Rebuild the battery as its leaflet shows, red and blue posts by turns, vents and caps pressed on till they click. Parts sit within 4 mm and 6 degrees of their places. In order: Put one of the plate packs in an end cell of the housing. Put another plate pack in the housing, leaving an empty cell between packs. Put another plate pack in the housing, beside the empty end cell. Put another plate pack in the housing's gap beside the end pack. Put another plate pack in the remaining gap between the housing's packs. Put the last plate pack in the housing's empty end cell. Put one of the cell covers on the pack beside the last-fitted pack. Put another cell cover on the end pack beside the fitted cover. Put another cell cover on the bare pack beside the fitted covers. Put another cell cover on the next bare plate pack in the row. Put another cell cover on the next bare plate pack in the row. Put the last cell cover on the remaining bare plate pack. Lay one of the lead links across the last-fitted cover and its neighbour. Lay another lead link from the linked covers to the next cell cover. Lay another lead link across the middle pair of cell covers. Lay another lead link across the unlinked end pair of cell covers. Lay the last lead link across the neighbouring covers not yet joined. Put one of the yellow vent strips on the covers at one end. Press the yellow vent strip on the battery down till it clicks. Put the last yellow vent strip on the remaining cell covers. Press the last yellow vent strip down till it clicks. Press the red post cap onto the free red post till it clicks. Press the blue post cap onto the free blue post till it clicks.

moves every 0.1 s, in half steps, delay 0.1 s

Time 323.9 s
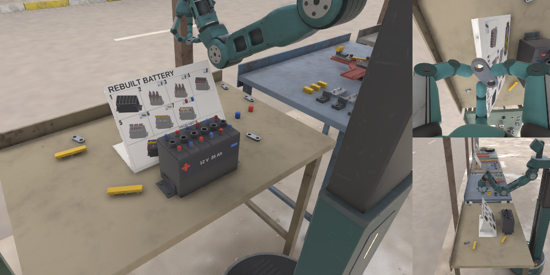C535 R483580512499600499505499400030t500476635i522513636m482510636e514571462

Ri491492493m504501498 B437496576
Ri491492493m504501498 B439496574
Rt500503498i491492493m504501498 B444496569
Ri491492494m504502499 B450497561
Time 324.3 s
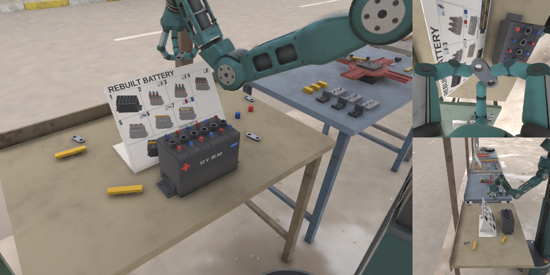C535 R477579467499600500528500404030t500476635i522513636m482510636e519571426

R500502506i491492494m504502499 B456497551
Ri491492494m504502499 B465498541
R498502507i491492494m504502499 B474499530
Ri491492494m504502499 B484499518
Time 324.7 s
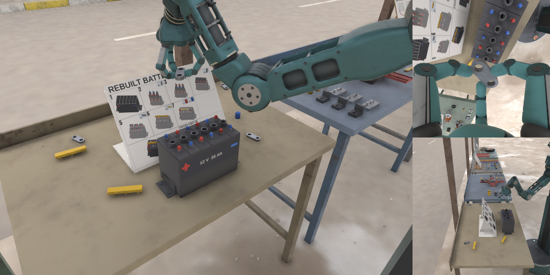C535 R480579436499600499543500410030t500476635i522513636m482510636e528571402

Ri491492494m504502499
R496502505i491492494m504502499
R496502505i491492494m504502499
Ri491492494m504502499
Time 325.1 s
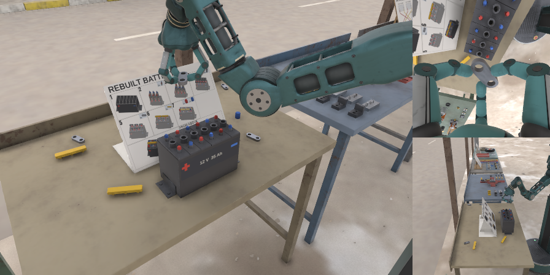C535 R482579431499600499545500411030t500476635i522513636m482510636e530571398

Ri491492494m504502499
Ri491492494m504502498
Ri491492494m504502498
Ri491492494m504502498
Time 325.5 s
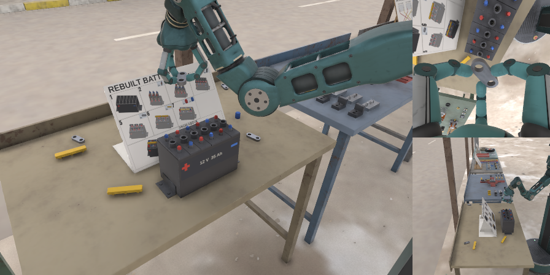C535 R481579431499600499546500411030t500476635i522513636m482510636e530571398

Ri491492494m504502499
Ri491492494m504502499
R500500500500502500500i491492494m504502499
R500510500500508500500i491492494m504502499
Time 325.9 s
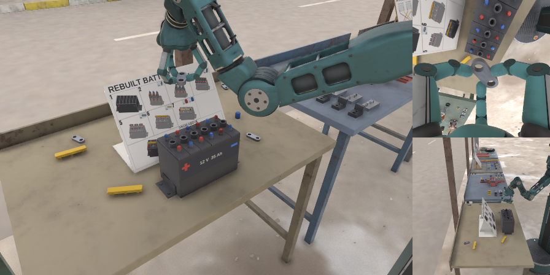C535 R481580431500600499546499411030t500476635i522513636m482510636e530571398

R497522502500516500500i491492494m504502499
R491540504500526500500i491492494m505502499
R485554506500536500500i491492494m505502499
R482568509500546500500i491492494m505502499
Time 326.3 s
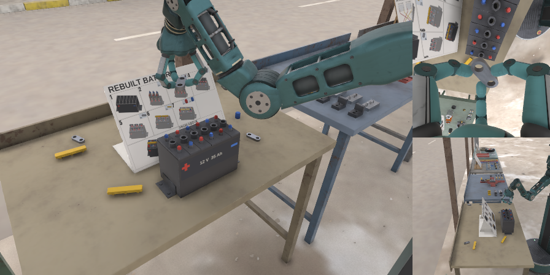C535 R480584431499600499535499406030t500476635i522513636m482510636e531572397

R480576510500554500500i491492494m505502498
R482582509500556500500i491492494m505502498
R482580509501554502500i491492494m505502498
R482572509501550502500i491491494m505502498
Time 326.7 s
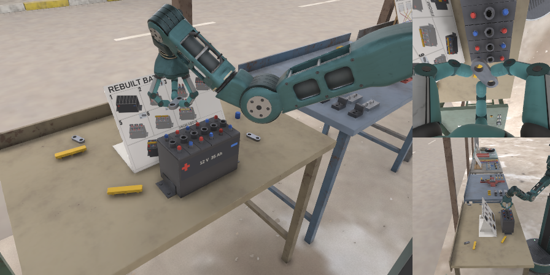C535 R476601433499600499498499400030t500476635i522513636m482510636e531573395

R484562509500546500500i491491494m505502498
R488548507500536500500i491491494m505502498
R492534503501524502500i491491494m505502498
R496516501501512502500i491491494m505502498
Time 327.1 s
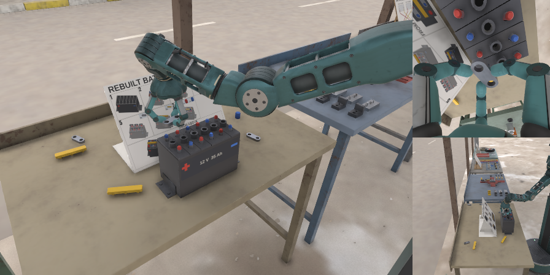C535 R473615435499600499466499406030t500476635i522513636m482510636e528569396

Ri491491494m505502498
Ri491491494m505502498
Ri491491494m505502498
R501502502i491491494m505502498
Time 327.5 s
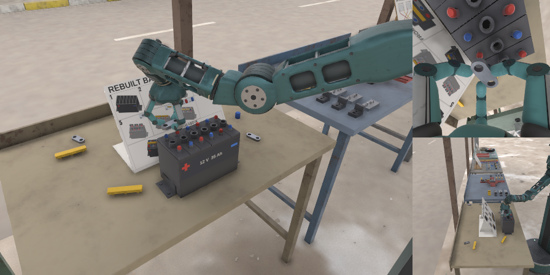C535 R472617435498600500461499408030t500476635i522513636m482510636e527568396

R501512502500504503500i491491494m505502499
R500520500500508503500i491491494m505502499
R500520500500506503500i491491494m505502498
R500516500500504503500i491491494m505502498
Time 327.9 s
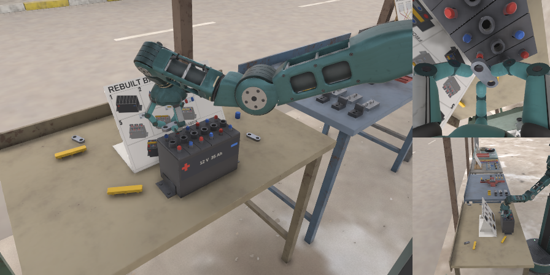C535 R472619435497600500458498409030t500476635i522513636m482510636e528569396

R503516500i491491494m505502498
R502516499i491491494m505502498
R500516500i491491494m505502498
R500516500i491491494m505502498
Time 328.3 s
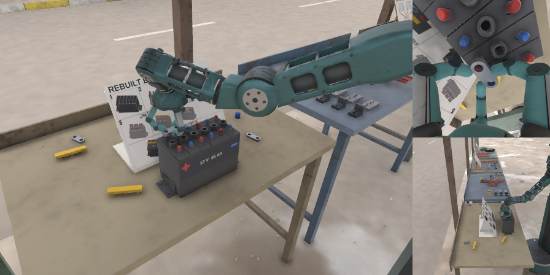C535 R472623435496600499456498410030t500476635i522513636m482510636e529570396

R500516500i491491494m505502498
R500516500i491491494m505502498
R500512500i491491494m505502498
R500512500i491491494m505502498
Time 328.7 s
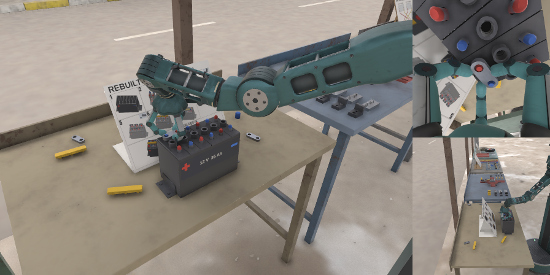C535 R473627435496600499456498410030t500476635i522513636m482510636e529570396

Ri491491494m505502498
Ri491491494m505502498
Ri491491494m505502499
Ri491491494m505502499
Ri494493496m503501499
Rt500501500i498498499m501500500
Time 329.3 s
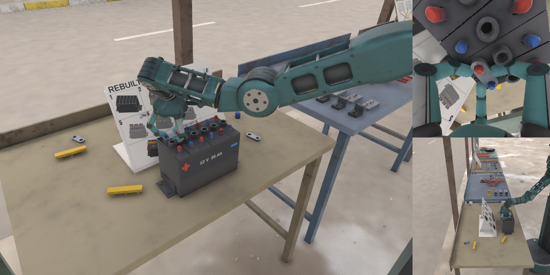C535 R473628435496600499456498410030t500476635i522513636m482510636e529570396

R497502500t500499500i501500500m499500500
Rt500498500i501501500m499501500
Rt500497500i502501500m498501500
Rt500497500i502501500m497502500
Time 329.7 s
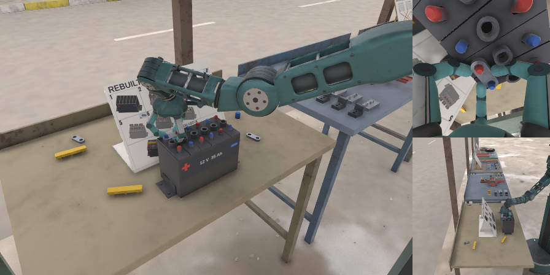C535 R472628435496600499457498410032t500475635i523513636m482511636e528570396

Rt500495500i505503501m493504500
Rt500494501i505503501m493504500
Ri506503502
Rt500496502i505503502
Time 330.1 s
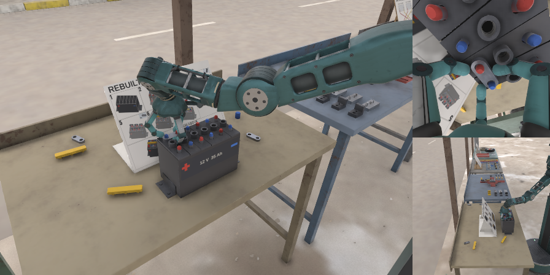C535 R472628436496600499457498410042t500470635i526515635m475514636e528570396

R502498499t500499502i502501502m499501501
R502486499t500500501i498499500m503498499
R503472500500502500500t500504499i493496497m506496497
R510458510t500507498i490494495m509495496
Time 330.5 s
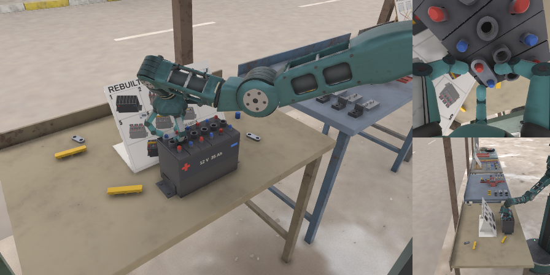C535 R472626435496600499457498410044t500468637i527516637m475514636e529570396

R527454522500502500500t500507497i491495496
R554464542499504498500t500498501i504502503m495503503
R577480559499506498500i507504504
R586490568500506497500
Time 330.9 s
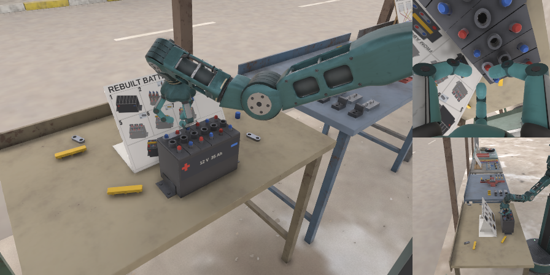C535 R481618442496600499454498411034t500473635i521512634m479512634e532573399

R586496568500506497500
R585498566498508497500
R587502565498508497500
R585510563500508497500
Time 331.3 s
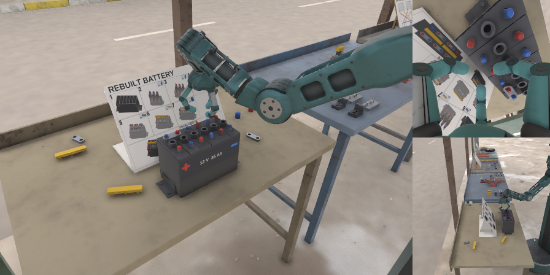C535 R499617456497600498449497414044t500469637i526515637m474515637e542580406

R584520564500508497500
R583534560500508497500
R579548555502508499500
R576558551502510499500
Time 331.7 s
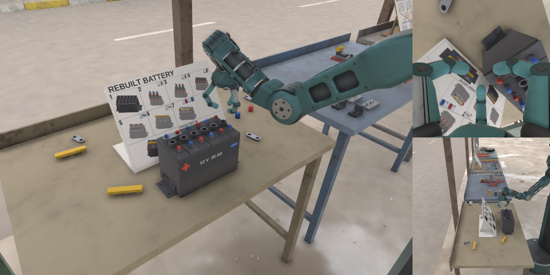C535 R518623470499600498445498417044t500469637i526515637m474515637e552585412

R573564547502510499500
R571566547502510499500
R568566544502510499500
R563562540502510499500
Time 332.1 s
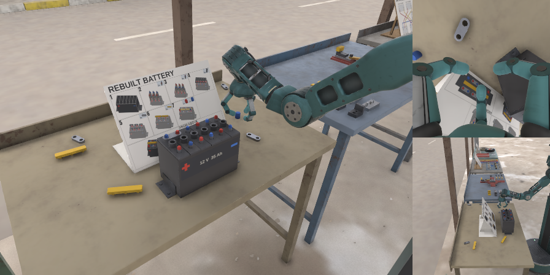C535 R533636480500600499439499421044t500469637i526515637m474515637e561589415

R555556536502508499500
R543542527502506499500
R530528520503506500500
R514514509
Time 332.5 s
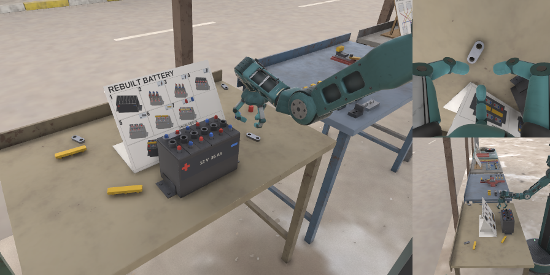C535 R544647487500600499434499425044t500469637i526515637m474515637e567590418

R504504502500500500500
hold
hold
R500518500t500499500i501501500m498501500
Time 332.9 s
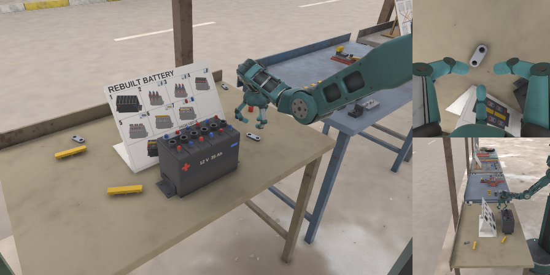C535 R545648488500600499434499425044t500469637i526515637m474515637e568590419

R500540500
R498554501502498499500
R498558501
R498554501
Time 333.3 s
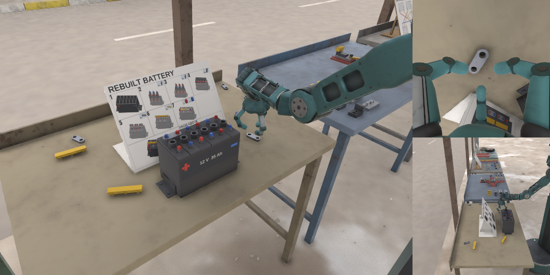C535 R545657488500600500434500424047t500468637i527516637m472516637e567589419

R500546500
R500534500
R501522502
hold
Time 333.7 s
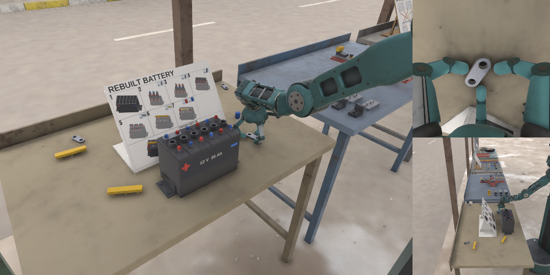C535 R545666488500600500434500424047t500468637i527516637m472516637e566586422

R500504500
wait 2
Rt500502500i498499500m502499500
Rt500504500i496498500m504498500
hold
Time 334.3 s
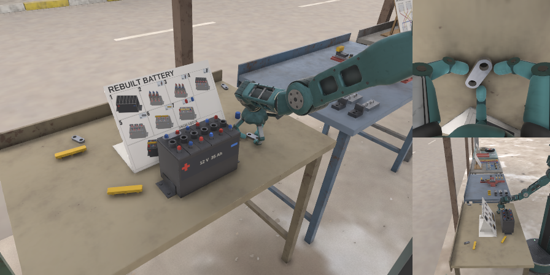C535 R545667488500600500434500424046t500469637i527516636m473516636e565585422

Rt500505500i496498500m504498500
Rt500504500i496498500m504498500
Rt500504500i496498500m504498500
Rt500498500i496498500m504498500
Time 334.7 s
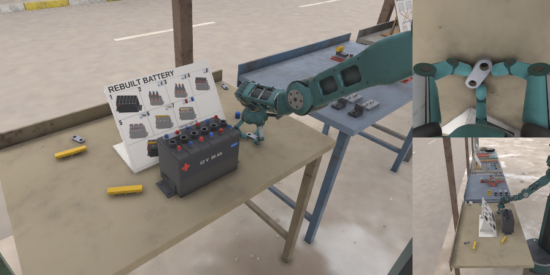C535 R545667488500600500434500424036t500474636i523513636m477513636e565585422

Ri501500500m501499500
Rt500501499i497499499m502499499
Rt500505498i495497497m505497497
R502498499t500507497i492495495m508496495
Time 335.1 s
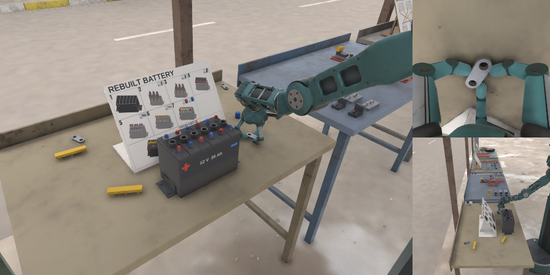C535 R545667488500600500434500424033t500473636i521512636m480512636e565585422

R502486499i493496496
R500470500t500506498i495497498m507496497
R499450498i498499500m505497498
R496432495500496500500t500506498
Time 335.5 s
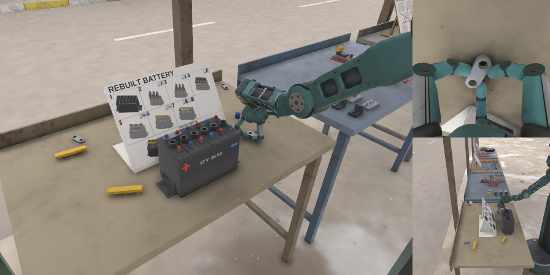C535 R545664488500600500434500425029t500474636i517510634m481511635e566587421

R485418484500488500500t500507497i498499499m505496496
R474410469500480500500i497498498m506496495
R465412457500472500500t500508496i496497497m507495495
R459420449500466500500m507495495
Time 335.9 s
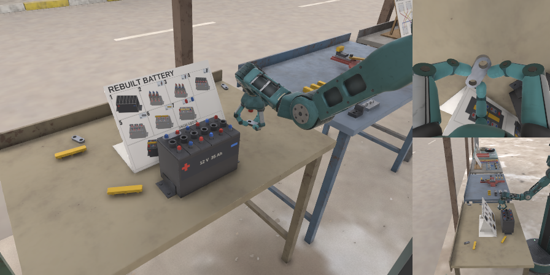C535 R542647485500600501441501420028t500474637i517510635m481511636e568592415

R456426445498462501500m507495495
R456432445498462501500m507495495
R457438447498464501500
R455442447497464500500i496498498m507494495
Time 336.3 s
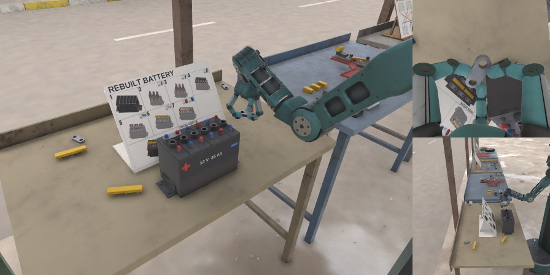C535 R533631474499600501464501407028t500474637i517510635m481511636e566596408

R455450444499462498500m507494495
R454456442500462500500m507494495
R453468441498464501500m507494495
R449478439498464501500m507494495
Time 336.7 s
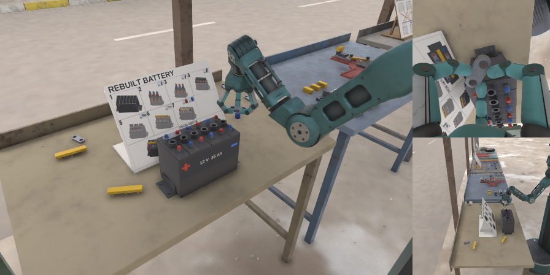C535 R524620461499600501491501400028t500474637i517510635m481511636e563596404

R446486438500464500500m506494495
R445490437499464498500m506494495
R445494434499464498500i497498498m506494495
R445498434500464500500i497498498m506493495
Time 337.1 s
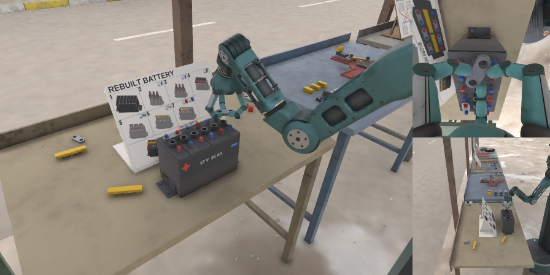C535 R512617448500600500518500402028t500474637i517510635m481511636e559597398

R447500433500464500500t500508495m506493495
R448500434500464500500m506493495
R451500439500466500500m506493495
R457502447498470501500m506493495
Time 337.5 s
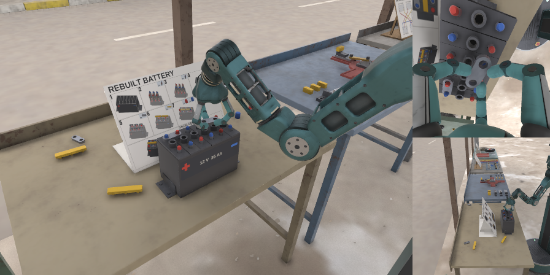C535 R501617434501600501544500410028t500474636i517510635m481511636e556597392

R466502458498478501500m506493495
R475500471500484500500m506493495
R488500484i498498499m506493495
Ri498498499m506493495
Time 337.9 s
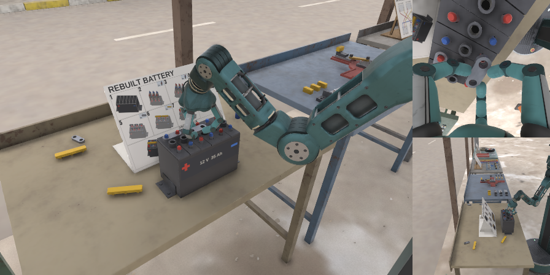C535 R493617424501600501559500419028t500474636i517510635m481511636e553597388

R501500502498500501500i498498499m506493495
R501498502i498498499m506493495
Ri498498499m506493495
Ri498498499m506492495
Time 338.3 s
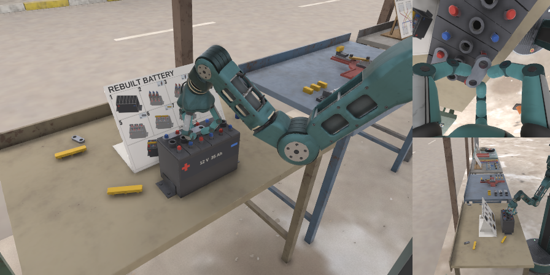C535 R493617424500600500560500420028t500474636i517510635m481511636e553597388

Ri498498499m506492495
R499504498502502499500i498498499m506492495
R500514497500506497500i498498499m506492495
R499522496501506494500i498498499m506492495
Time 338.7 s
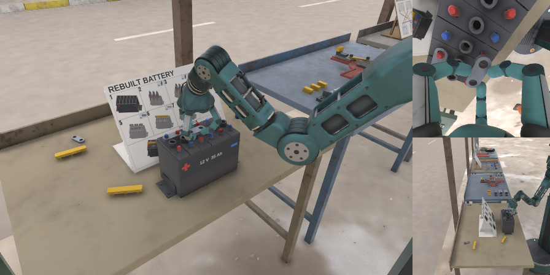C535 R493618423501600501559500419028t500474636i517510636m481511636e553597388

R499520496501506494500i499498499m506492495
R498514497499504496500i499498499m506492495
R499512498499502498500i499498499m506492495
R500514500i499498499m506492494
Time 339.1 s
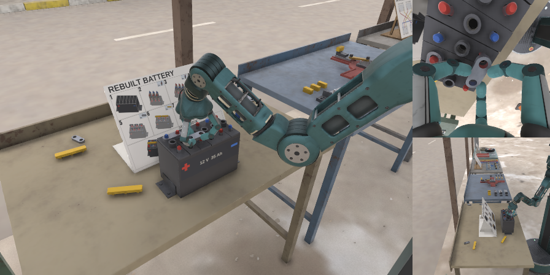C535 R492622423504600500556497417028t500474636i517510636m481511636e553597387

R502518499i499498499m506492494
R500518500i499498499m506492494
R500518500i499498499m506492495
R500516500i499498499m506492495
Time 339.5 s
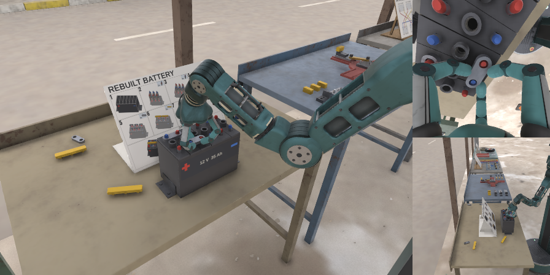C535 R493626423504600500556497417028t500474636i517510636m481511636e554598387

R500514500i499498499m506492495
R499508498i499498499m506492495
R499504498i499498499m506492494
Ri499498500m506492495
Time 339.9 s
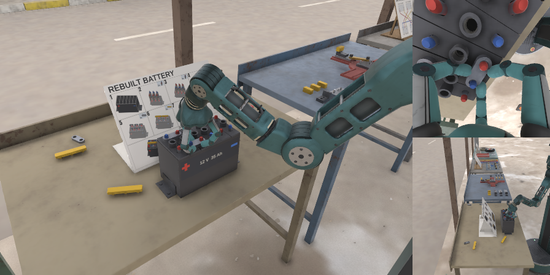C535 R493628423504600500556498417028t500474636i517510635m481511636e555599386

R500502500500500500500i499498500m506492495
Ri499498500m506492495
Rt500504498i500499500m503496498
Rt500499500m501500500
Ri501501500m499500500
Rt500498500i502501500m498501500
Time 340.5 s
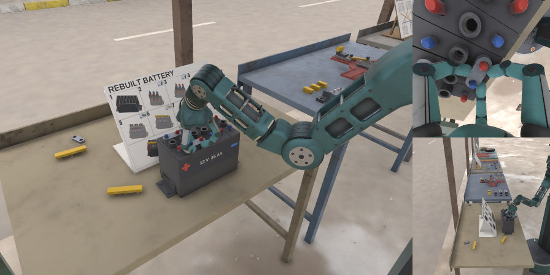C535 R493628423504600500555498417029t500474636i517510636m482511636e555599386

Rt500498500i503502500m497502500
Rt500497500i503502500m497502500
Rt500494501i507504500m493504500
Rt500494501
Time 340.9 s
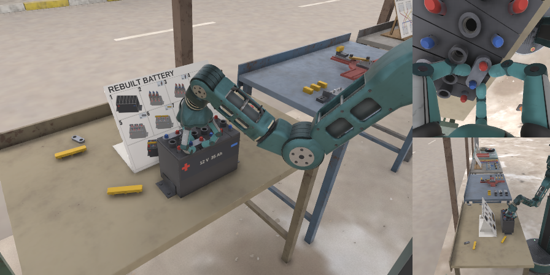C535 R493628423504600500555498417034t500472635i520511636m479512636e555599386

R499494498m493504501
R499480498i502501501m497502501
R498460504t500498501m500500501
R500442513
